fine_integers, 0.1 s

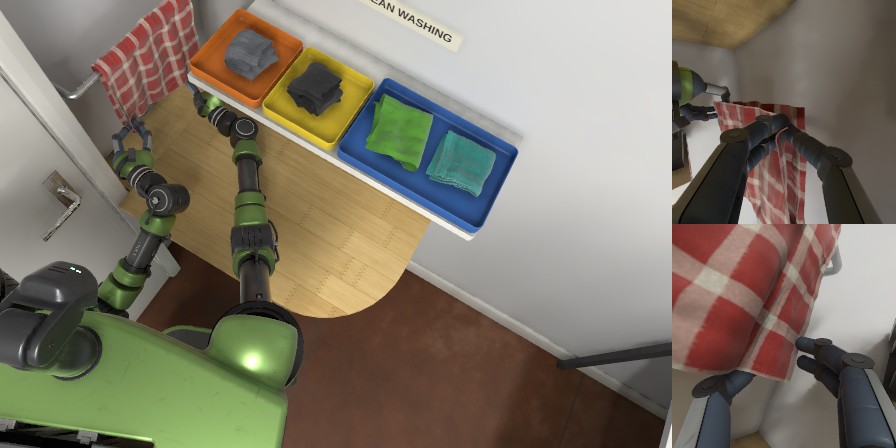R 837 109 217, 78 41 47, 20 -88 43, 24, tips 0 -21 144, 12 21 146, -12 21 146. L 594 209 222, 92 35 -16, -33 93 14, 0, tips 0 5 147, 12 -4 148, -12 -5 148. Base. Camera 7 -268 1284, 37 -5 -93, 14 -98 11
83666,10855,21685,14036,7677,26778,2449,0,-2066,14448,1151,2076,14599,-1152,2110,14605,59431,20911,22156,-1910,17365,3724,0,0,504,14654,1152,-396,14793,-1151,-529,14752,0,0,0

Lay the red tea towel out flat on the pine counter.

83453,10956,21458,14027,7677,26782,1968,0,-1617,14300,1151,1684,14501,-1152,1716,14508,59435,20907,22153,-1907,17365,3726,0,0,-1444,13606,1152,1088,14082,-1151,957,14056,7,2,7
